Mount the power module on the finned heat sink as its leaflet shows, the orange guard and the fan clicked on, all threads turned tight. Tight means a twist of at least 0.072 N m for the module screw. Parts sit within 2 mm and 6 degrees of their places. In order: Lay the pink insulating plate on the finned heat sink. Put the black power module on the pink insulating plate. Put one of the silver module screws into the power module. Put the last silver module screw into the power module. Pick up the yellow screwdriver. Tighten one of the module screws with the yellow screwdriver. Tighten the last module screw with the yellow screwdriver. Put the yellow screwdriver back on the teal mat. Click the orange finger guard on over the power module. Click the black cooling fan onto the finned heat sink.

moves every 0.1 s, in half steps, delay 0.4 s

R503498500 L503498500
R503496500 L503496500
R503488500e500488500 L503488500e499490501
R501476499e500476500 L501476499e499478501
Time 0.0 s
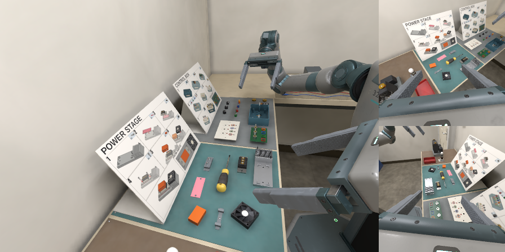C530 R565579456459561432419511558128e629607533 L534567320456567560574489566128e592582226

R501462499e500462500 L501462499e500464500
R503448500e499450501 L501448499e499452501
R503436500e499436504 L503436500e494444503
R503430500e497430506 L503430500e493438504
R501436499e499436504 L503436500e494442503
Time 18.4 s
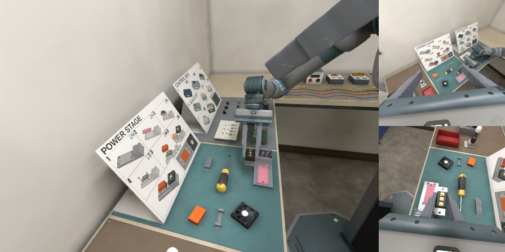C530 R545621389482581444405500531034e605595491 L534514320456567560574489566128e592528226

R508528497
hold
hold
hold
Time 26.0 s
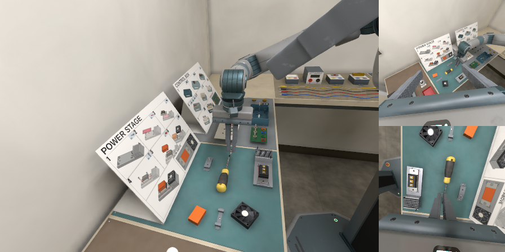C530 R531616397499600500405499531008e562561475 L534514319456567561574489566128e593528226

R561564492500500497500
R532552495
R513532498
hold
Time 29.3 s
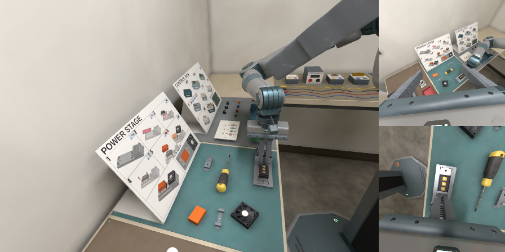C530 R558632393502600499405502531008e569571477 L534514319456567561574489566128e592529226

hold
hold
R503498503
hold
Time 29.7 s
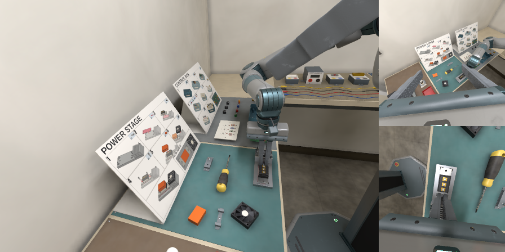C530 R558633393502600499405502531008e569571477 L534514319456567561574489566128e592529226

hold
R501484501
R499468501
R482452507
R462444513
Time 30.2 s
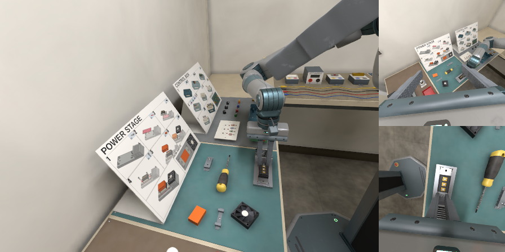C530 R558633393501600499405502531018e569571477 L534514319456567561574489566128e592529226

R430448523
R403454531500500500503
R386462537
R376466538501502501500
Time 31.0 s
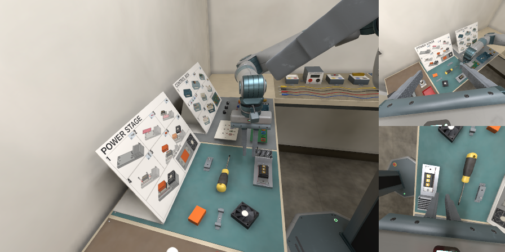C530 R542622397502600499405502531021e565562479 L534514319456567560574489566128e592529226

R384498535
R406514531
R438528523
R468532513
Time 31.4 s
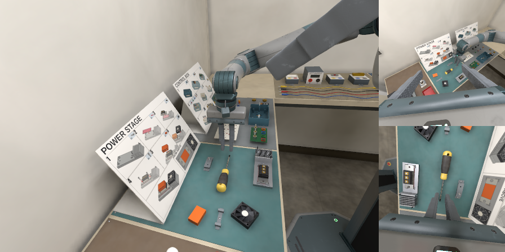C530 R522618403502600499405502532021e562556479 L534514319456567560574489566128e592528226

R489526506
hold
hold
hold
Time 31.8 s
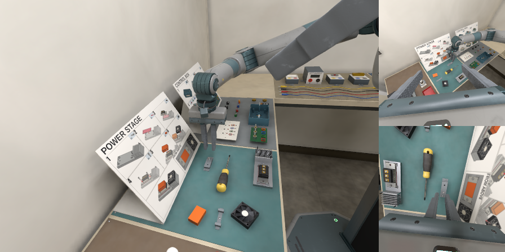C530 R508620407501600500405501532021e559553476 L534514319456567560574489566128e592528226

hold
R503520503
R503540503
R504554501
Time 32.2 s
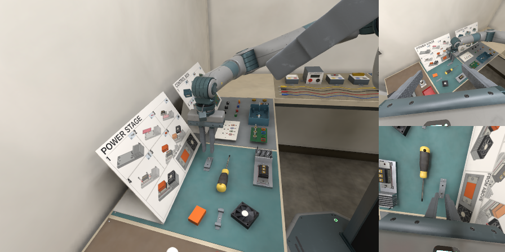C530 R507623407500600500405500532021e559554475 L534514319456567561574489566128e592528226

R504552501
R504544501
R503532503
R501520501
hold
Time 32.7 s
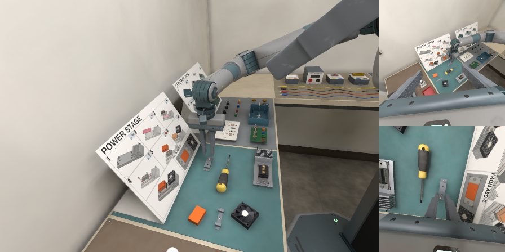C530 R507627408500600500405500532021e560556474 L534514319456567561574489566128e592528226

hold
hold
hold
R501498501500500500479
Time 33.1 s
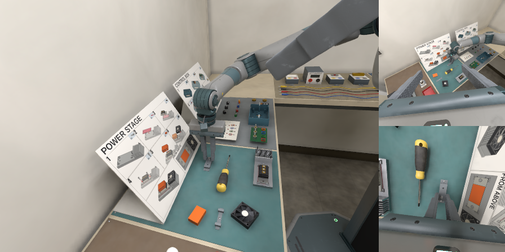C530 R507633408500600500405500532021e561559474 L534514319456567561574489566128e592528226

hold
hold
hold
hold
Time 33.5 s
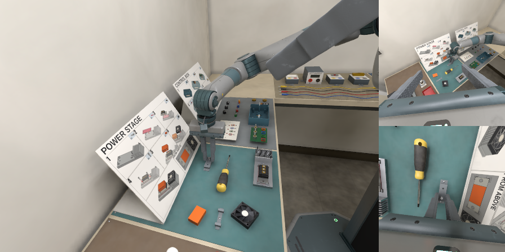C530 R507634408500600500405500532021e561559474 L534514319456567561574489566128e592528226

hold
R504490501
R504482501
R503472503
R501462501
R506446497
R515430490
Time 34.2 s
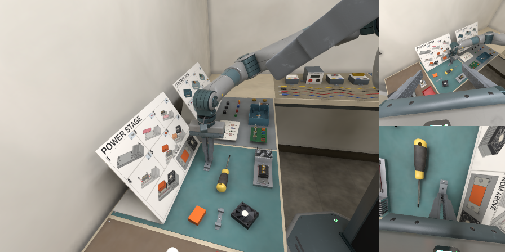C530 R507634407500600500405500532008e561559473 L534514319456567561574489566128e592528226

R539426471
R567432451
R590450434
R601466423
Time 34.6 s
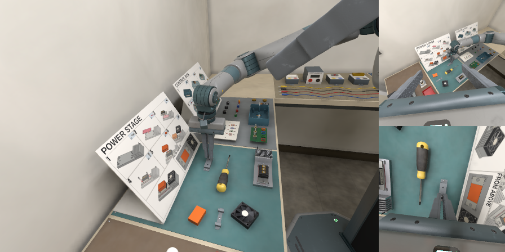C530 R507629407500600500405500532008e560557474 L534514319456567561574489566128e592528226

R608482418
R609492417
R611498415
R609502417
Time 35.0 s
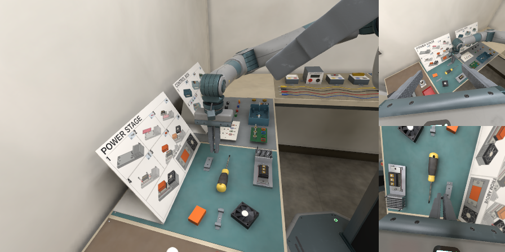C530 R515619401499600500405499532008e559554474 L534514320456567561574489566128e592528226

R608512415
R604522420e491518438
R587542434e495518448
R563556453
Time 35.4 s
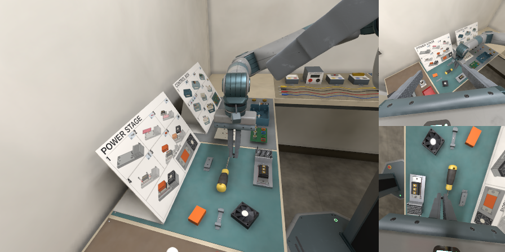C530 R531617388499600500405499532008e558557469 L534514319456567561574489566128e592528226

R539558474
R521548490
R508530497
hold
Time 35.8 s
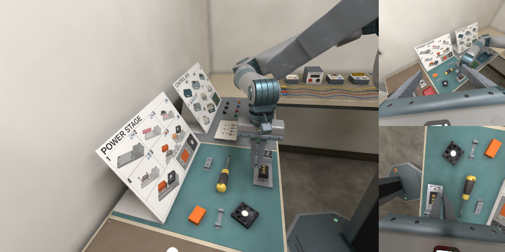C530 R546620376499600501405499532008e557561459 L534514319456567561574489566128e592528226

hold
hold
hold
hold
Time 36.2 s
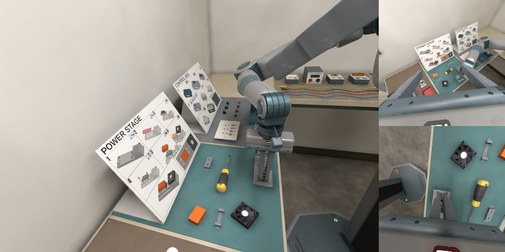C530 R551627372500600500405500532008e558565457 L534514319456567561574489566128e592528226

R503502503
R503506503
R503512503
R501514504
R500516503
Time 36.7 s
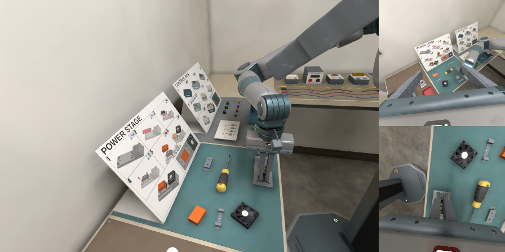C530 R551629372500600500405500532008e558565456 L534514319456567561574489566128e592528226

R500516503
hold
hold
hold
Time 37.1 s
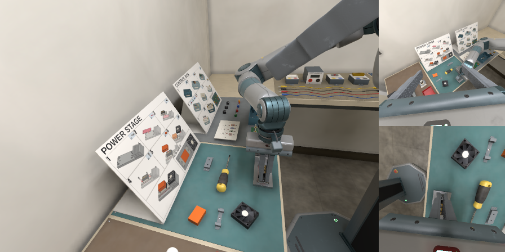C530 R551631372500600500405500532008e559566457 L534514319456567561574489566128e592528226

hold
hold
R504498501500500500510
hold
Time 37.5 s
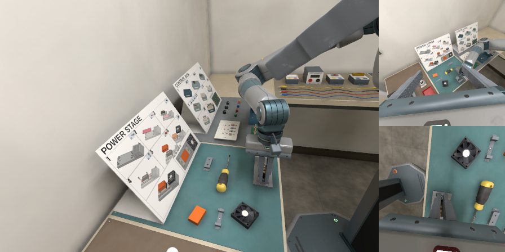C530 R551633372500600500405500532008e559567457 L534514319456567561574489566128e592528226

hold
hold
hold
hold
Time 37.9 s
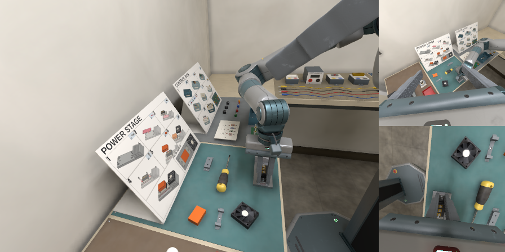C530 R551633372500600500405500532018e559567457 L534514319456567561574489566128e592528226

R501484501
R500468503499500501504
R489446506494500503500
R475436514487500504508
R451440522472500509500
R428450530455500515508
R411462536442500519500
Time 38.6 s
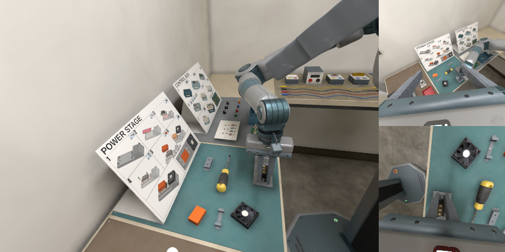C530 R551631372500600500405500532022e559566457 L534514319456567561574489566128e592528226

R403470542437500522508
R400476542434502522500
R400482542435502523500
R407498541442502522500
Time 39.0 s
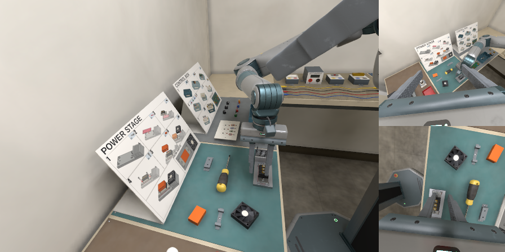C530 R545622374496599489405500532038e560563466 L534514319456567561574489566128e592528226

R421516538454502519500
R447530526470500513500
R472534514
R489526506
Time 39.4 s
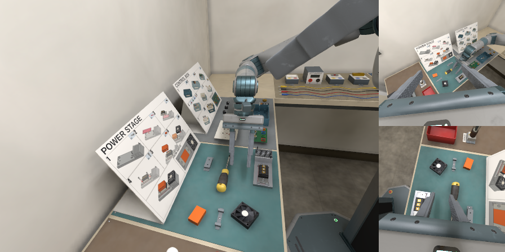C530 R532619379488591461405501532046e571565488 L534514320456567561574489566128e592528226

hold
hold
hold
hold
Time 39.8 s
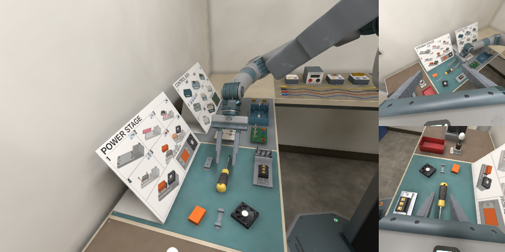C530 R520622385480577440405500532046e581569496 L534514320456567560574489566128e593528226

R503520500
R503540500499502499500
R503554500
R503554500
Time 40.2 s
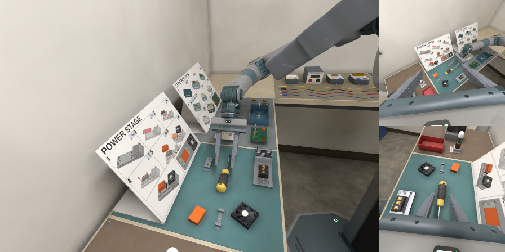C530 R519624385479577439405500532046e581570496 L534514320456567561574489566128e592528226

R503544500
R503532500
R504520501
hold
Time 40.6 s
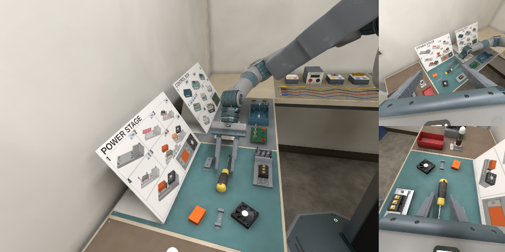C530 R519630385480577439405501533046e582572495 L534514320456567560574489566128e592528226

hold
hold
hold
R501498501499500501470
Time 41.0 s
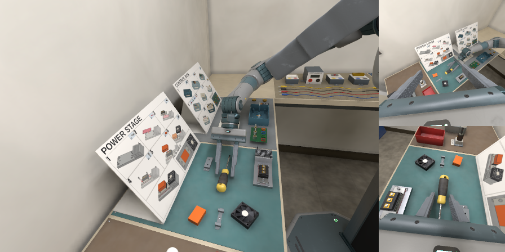C530 R519635385479577439406501533046e584575494 L534514320456567560574489566128e592528226

hold
hold
hold
hold
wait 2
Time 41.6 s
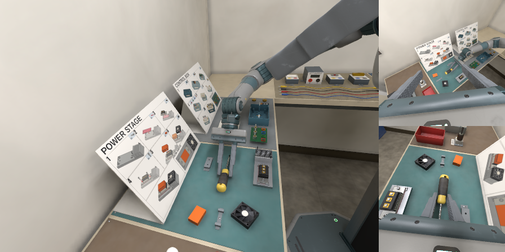C530 R519635385479576439406500533027e584575494 L534514320456567561574489566128e592528226

hold
R501498499
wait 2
R503484500 L502518524507494487493
R503468500 L500540548512490473475
R504440499499500501500 L498566576521482456500
R506418497494496503500 L497580592523478445482
R511390491479490507500e503466534 L495588602522474438500
R520372486461480512500e519470546 L497590603521472433481
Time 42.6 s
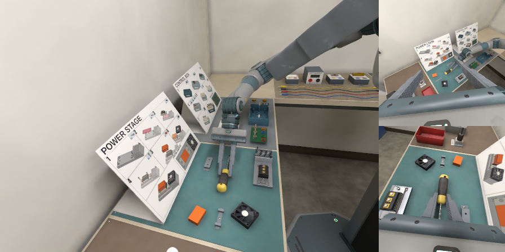C530 R520635384479576439406500533027e584575494 L534515321457567561573486567110e592529226

R527356481445474516500 L498592605516470432500
R529350478437472516500 L498590605512470433486
R531346480435472515500 L498590602508470435500
R531346480434472513500 L497586598505470438500
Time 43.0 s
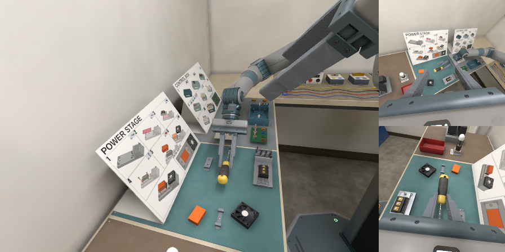C530 R520622383479573435405500531027e583572496 L533527334470570565557459571070e585534233

R532348481435472512500 L497578586502472446500
R532352484435474509500 L498566571501476456500
R531364486443476506500 L500544548500484472500
R528384488452480503500
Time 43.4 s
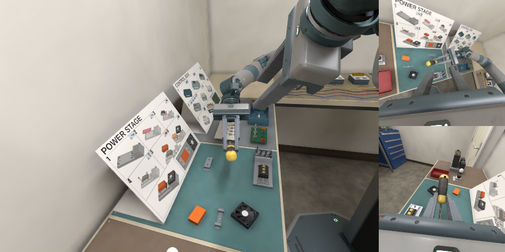C530 R525600380486547413401500516027e589570504 L532541350486574566527439574052e575541243

R520420491467486502500 L503508508500496494500
hold
R506482497492498500500
hold
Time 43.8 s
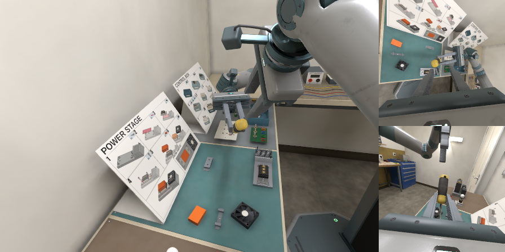C530 R528581378495520402400498504027e593577502 L532551360495575565504435576052e569546253

hold
hold
hold
L503496500
